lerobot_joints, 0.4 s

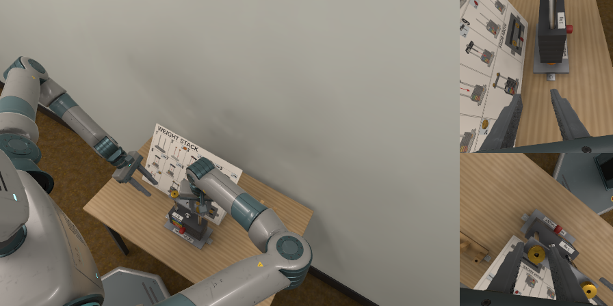R joints 86 11 -104 108 -98 78 -135, 479 43 1016, 0 0 -100, -81 59 0, 41. L joints 48 74 -105 123 21 -18 -150, 391 289 863, 35 -50 -79, -82 -57 0, 48. Torso joints 875. Base. Camera 236 -337 2047, 38 42 -83, 82 -56 9
{"right_j1.pos": 86.1, "right_j2.pos": 10.7, "right_j3.pos": -103.7, "right_j4.pos": 108.3, "right_j5.pos": -98.4, "right_j6.pos": 77.7, "right_j7.pos": -135.1, "right_grip.pos": 32, "left_j1.pos": 48.4, "left_j2.pos": 74.4, "left_j3.pos": -105.3, "left_j4.pos": 122.6, "left_j5.pos": 20.9, "left_j6.pos": -17.8, "left_j7.pos": -150.3, "left_grip.pos": 37, "t1.pos": 874.8, "forward.pos": 0.0, "left.pos": 0.0, "turn_left.pos": 0.0}

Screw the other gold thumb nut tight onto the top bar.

{"right_j1.pos": 85.9, "right_j2.pos": 11.0, "right_j3.pos": -103.5, "right_j4.pos": 108.6, "right_j5.pos": -98.6, "right_j6.pos": 77.4, "right_j7.pos": -134.4, "right_grip.pos": 13, "left_j1.pos": 48.4, "left_j2.pos": 74.4, "left_j3.pos": -105.4, "left_j4.pos": 122.6, "left_j5.pos": 21.0, "left_j6.pos": -17.9, "left_j7.pos": -150.3, "left_grip.pos": 37, "t1.pos": 874.8, "forward.pos": 0.0, "left.pos": -0.1, "turn_left.pos": 0.0}
